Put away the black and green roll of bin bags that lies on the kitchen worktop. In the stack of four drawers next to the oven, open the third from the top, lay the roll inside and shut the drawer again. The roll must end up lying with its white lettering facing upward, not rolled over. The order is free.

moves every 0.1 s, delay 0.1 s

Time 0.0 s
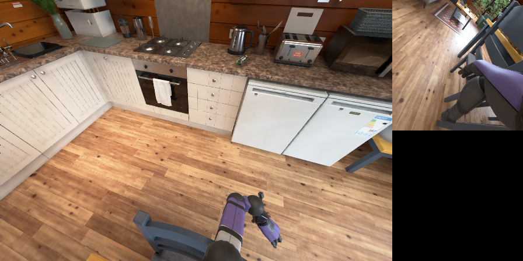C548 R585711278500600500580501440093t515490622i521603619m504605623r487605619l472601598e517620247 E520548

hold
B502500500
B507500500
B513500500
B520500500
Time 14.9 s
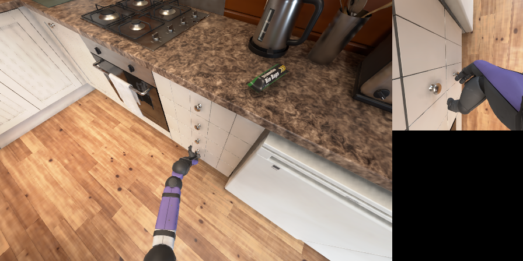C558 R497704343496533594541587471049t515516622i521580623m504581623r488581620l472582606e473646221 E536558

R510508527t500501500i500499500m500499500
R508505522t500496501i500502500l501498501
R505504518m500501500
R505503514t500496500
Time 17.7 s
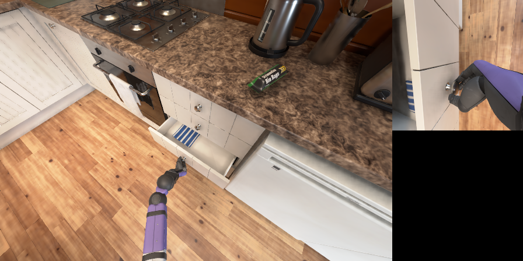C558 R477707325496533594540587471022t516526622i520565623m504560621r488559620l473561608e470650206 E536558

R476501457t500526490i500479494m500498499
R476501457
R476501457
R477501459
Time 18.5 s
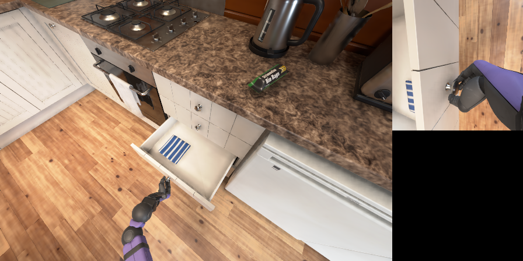C558 R457708296496533594540587471022t516526622i521565623m504560621r488559620l473561608e476650186 E536558

R499501488t499507498i500495499m500499500
Rt500499500i500501500m500501500r500501500l500501500
Rt500498500i500502500m500502500r500503500l500503500
Rt501498500i500504500m500504500r500504500l500504500
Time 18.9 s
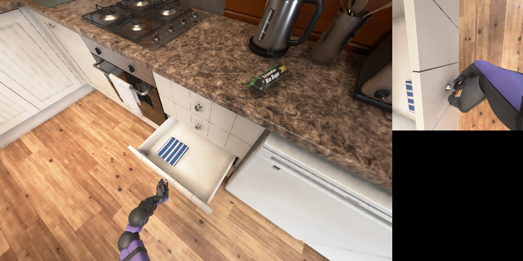C558 R455708293496533594540587471026t515522622i521566623m504561621r488560620l473562608e477650185 E536558

Rt501498499i500505500m500504500r500505500l500505500
Rt501494499i500511500m500513501r500514500l500513500
Rt500495499i500509500m500513501r500513500
Ri500506500r500512500l500509499
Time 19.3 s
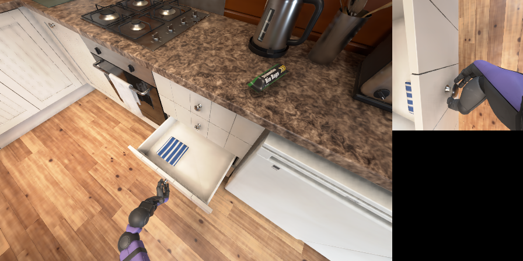C558 R456708292496534594540587471040t516517622i521574623m504570622r488570620l473571608e477650185 E536558

Rt499501501m500505501l500506499
Rt499502501
hold
Rt500502500
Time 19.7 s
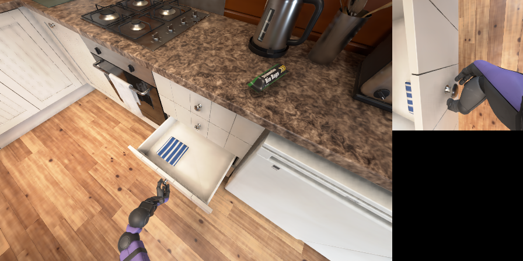C558 R456708292496534594540587471047t515516622i521578623m504577623r488578620l473579607e477650185 E536558

hold
hold
hold
hold
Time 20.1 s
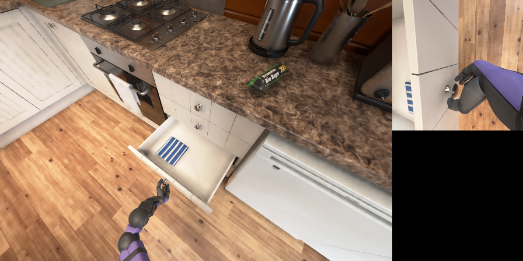C558 R456708292496534594540587471045t515517622i521578623m504578623r488578620l473580607e477650185 E536558

R498500499
hold
hold
hold
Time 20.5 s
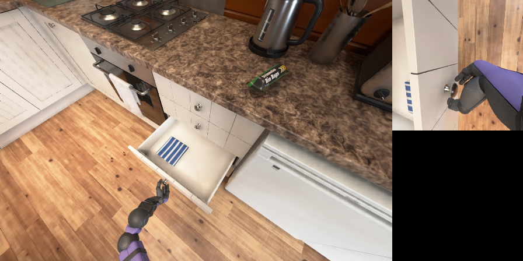C558 R455708292496534594540587471045t515517622i521578623m504578623r488578620l473580607e477650185 E536558

R499494491500499499500t500497500i500503500m500504500r500503500l500504499
R498488481499497498500t500488500i500512500m500512500r500512500l500511497
R498485475497491495500t500484500i500515499m500515500r500515500
R500485475496486492500l500508497
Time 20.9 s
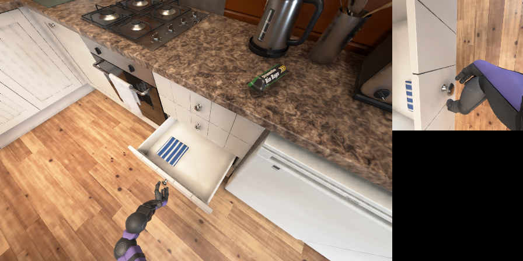C558 R454704285491536593545585472065t515508623i521588623m504588623r488588620l473588605e482649182 E536558

R500487479495482490500l500505498
R500491483494480490500
R500493485494479490500
R500493486495478489500
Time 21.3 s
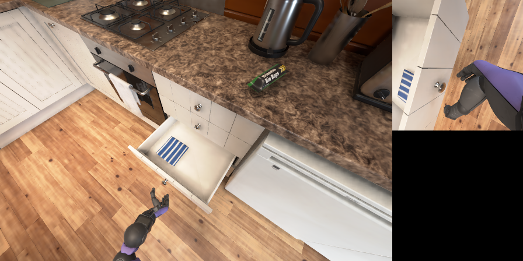C558 R454700277471546584564575481077t515501622i521593622m504593623r487594620l472593603e489647176 E536558

R500493488496478489500
R500492490497479489500
R500489492498479489500
R500486494499478489500
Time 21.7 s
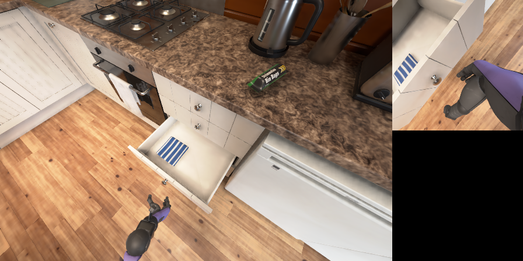C558 R453697272457555571577564498077t515501622i521593622m504593623r487594620l472593603e493646172 E536558

R501482498501478489500
R502478503503479489500
R503471509506480489500
R504465515509481488500
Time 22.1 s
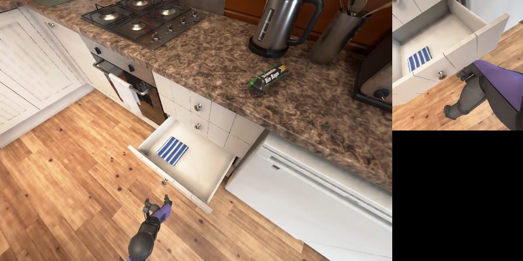C558 R454687272445562556583548529077t515501622i521593622m504593623r488594620l472593603e494643165 E536558

R506460521511483487500
R509455525513485486500
R512451529514487485500
R516451531515488484500
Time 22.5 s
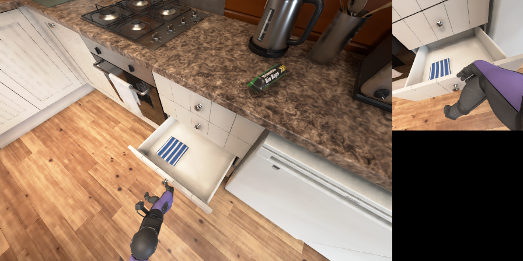C558 R457671281445564553581527552077t515501622i521593622m504593623r488594620l472593603e489644162 E536558

R519451533514490483500
R522452533512491481500
R524454534510491480500
R527457534509492479500
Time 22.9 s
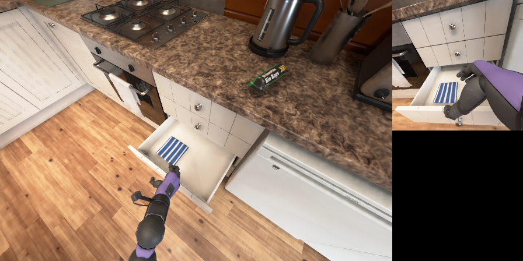C558 R466651295454568557575494566077t515501622i521593622m504593623r488594620l472593603e477647166 E536558

R529458533508493478500
R530458531506493478500
R531457530505494477500
R531457529505495477500
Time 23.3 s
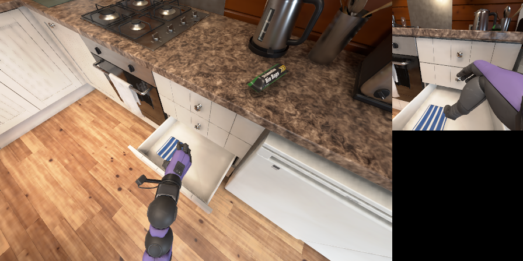C558 R481630310473575561557462572077t515501622i521593622m504593623r488594620l472593603e471650189 E536558

R529456528505495477500
R529455526504495477500
R529455525503495476500
R530455525503496476500
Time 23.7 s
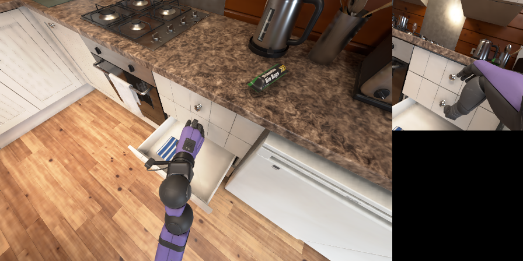C558 R495611322496577564535441573077t515501622i521593622m504593623r488594620l472593603e478648212 E536558

R530455525502496476500
R530456524501497476500
R533457524501497476500
R533458524500496476500
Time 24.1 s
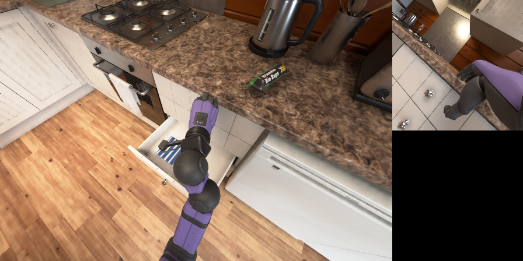C558 R507594331517573566511432572077t515501622i521593622m504593623r488594620l472593603e489642228 E536558

R536460524498495477500
R538463525496495477500
R540469523494494477500
R539474521492493478500
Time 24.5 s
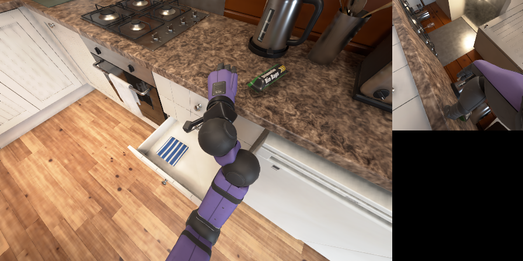C558 R526575343539565565479438575077t515501622i521593622m504593623r488594620l472593603e510621248 E536558

R541481519491493479500
R541488518490492480500
R541497516490491481500
R541502515490490482500
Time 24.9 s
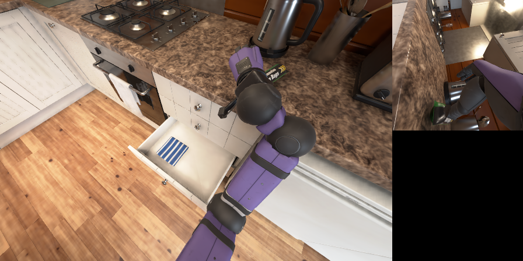C558 R541569350550561561456457579077t515501622i521593622m504593623r488594620l472593603e520608254 E536558

R538507513491491485500
R532510511493492489500
R524512509496495493500
R518510507498497496500
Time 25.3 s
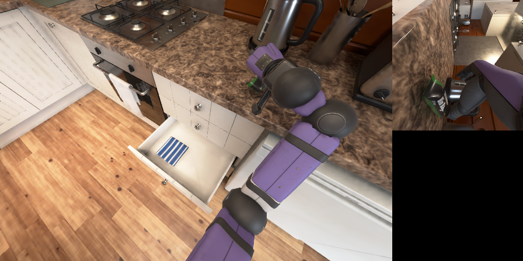C558 R557572355554558561440477576077t515501622i521593622m504593623r488594620l472593603e528597255 E536558

R509507504
R503502502
hold
hold
